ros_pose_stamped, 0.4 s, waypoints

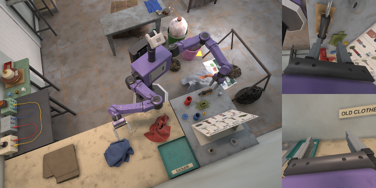R 385 -561 318, 97 -24 -10, -24 -97 4, 94. L 523 326 112, 9 -52 -85, 94 -24 25, 46. Base. Camera 669 -532 1488, -36 21 -91, 64 76 -8
right_pose: {position: {x: 0.3849, y: -0.5609, z: 0.3184}, orientation: {x: 0.736, y: -0.078, z: 0.666, w: 0.095}}
right_gripper: {position: 0.0940}
left_pose: {position: {x: 0.5230, y: 0.3260, z: 0.1123}, orientation: {x: 0.779, y: 0.563, z: -0.123, w: 0.247}}
left_gripper: {position: 0.0457}
base: {forward: 0.0000, left: 0.0000, turn_left: 0.000}

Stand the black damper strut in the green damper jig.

right_pose: {position: {x: 0.3850, y: -0.5610, z: 0.3184}, orientation: {x: 0.736, y: -0.078, z: 0.666, w: 0.095}}
left_pose: {position: {x: 0.5275, y: 0.3408, z: 0.0658}, orientation: {x: 0.766, y: 0.535, z: -0.290, w: 0.205}}
